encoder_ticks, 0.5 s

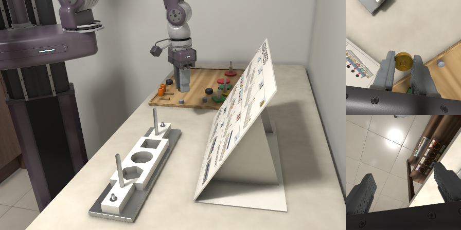R joints -16 3 11 125 0 41 16, 332 -109 310, 0 0 -100, 0 100 0, 94. L joints 56 20 44 102 -4 14 41, 229 450 119, -1 1 -100, -100 -7 1, 28. Torso joints 839. Base. Camera 1120 123 465, -86 28 -42, 33 94 -6
1863,2081,2174,3475,2046,2511,2235,94,2690,2277,2553,3209,2004,2203,2519,28,839,0,0,2048

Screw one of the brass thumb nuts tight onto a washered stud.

1864,2081,2174,3475,2047,2511,2233,94,2403,2310,2495,3138,2041,2298,2775,0,839,0,0,2048
